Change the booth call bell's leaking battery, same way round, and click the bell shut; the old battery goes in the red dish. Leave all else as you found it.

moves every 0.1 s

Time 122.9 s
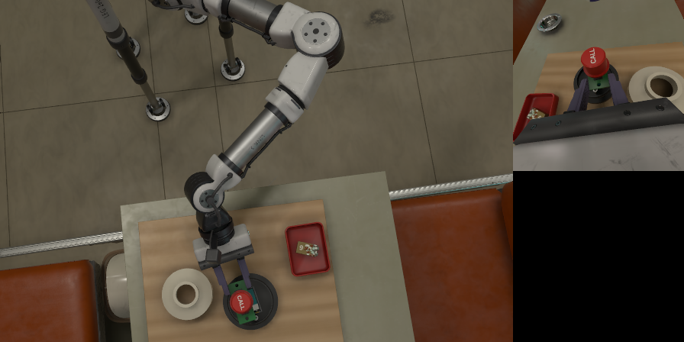C579 R491794247526557422405500468035e530751364

R509513499500498499500
R502508500
R500503500
hold
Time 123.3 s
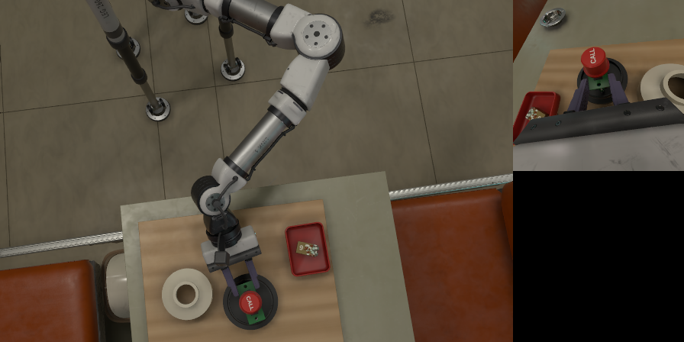C579 R495798247529557423406501465035e530753364

hold
hold
R499506500500500501500
R499512500
R499513500
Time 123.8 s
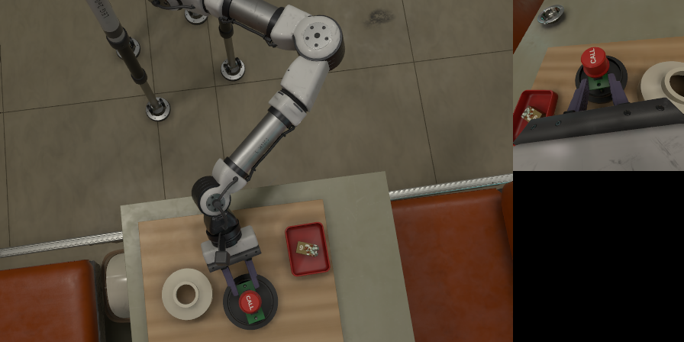C579 R495801247529557423406500465035e530754363

R499510500
R499506500
R500502500
hold
hold
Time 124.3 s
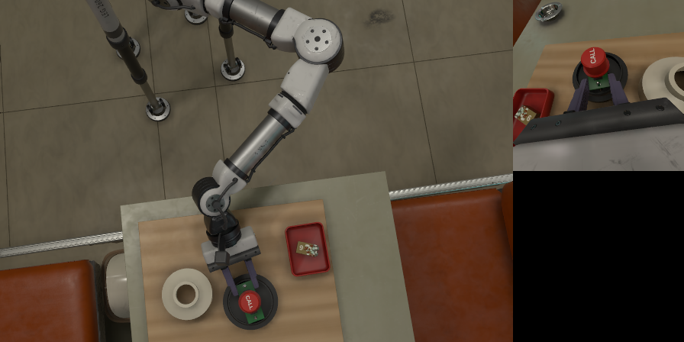C579 R495803247529557423406500465035e530756363

R500502500501500501514
hold
hold
hold
